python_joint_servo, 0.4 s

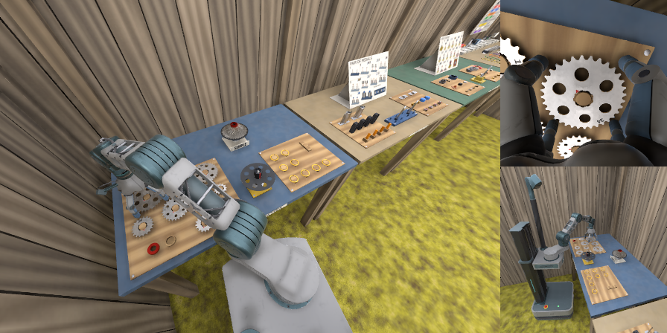R joints -43 -3 44 73 0 62 67, 517 455 16, 0 0 -100, 93 -36 0, 151, tips 0 -85 158, 85 0 158, 0 85 158, -85 0 158. Torso joints 551. Base. Camera 14 140 673, 62 -19 -76, -30 -95 0
arm.servo_j([-0.744, -0.053, 0.774, 1.278, 0.002, 1.090, 1.167])
arm.gripper.move(0.151)
arm.move_thumb(0.000, -0.085, 0.158)
arm.move_index(0.085, 0.000, 0.158)
arm.move_middle(0.000, 0.085, 0.158)
arm.move_ring(-0.085, 0.000, 0.158)
torso.move(0.551)
base.move(0.000, 0.000, 0.000)

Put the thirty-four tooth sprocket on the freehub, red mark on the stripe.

arm.gripper.move(0.122)
arm.move_thumb(0.000, -0.076, 0.159)
arm.move_index(0.072, 0.000, 0.159)
arm.move_middle(0.000, 0.073, 0.159)
arm.move_ring(-0.073, 0.000, 0.159)
